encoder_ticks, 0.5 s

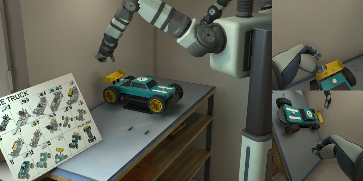R joints 161 7 24 134 2 0 -34, 399 -67 268, 3 -13 -99, 67 74 -8, 0, tips 13 36 104, 20 41 105, 5 41 105, -8 34 54. L joints 143 41 -8 102 -18 3 6, 580 327 241, 30 -64 -71, -89 -45 3, 31, tips 13 -15 105, 20 -60 106, 5 -58 105, -8 -34 55. Torso joints 778. Base. Camera -1040 1280 772, 77 -53 -35, -57 -82 -1
3885,2132,2316,3573,2068,2044,1659,0,13,36,104,20,41,105,5,41,105,-8,34,54,3672,2515,1958,3213,1842,2084,2114,31,13,-15,105,20,-60,106,5,-58,105,-8,-34,55,778,0,0,2048

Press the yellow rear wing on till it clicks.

3808,2080,2417,3484,1988,1979,1546,0,13,39,103,19,40,104,5,39,104,-8,35,50,3665,2310,1986,3184,2011,2011,2182,10,13,-26,105,20,-48,106,5,-47,106,-8,-34,55,778,0,0,2048
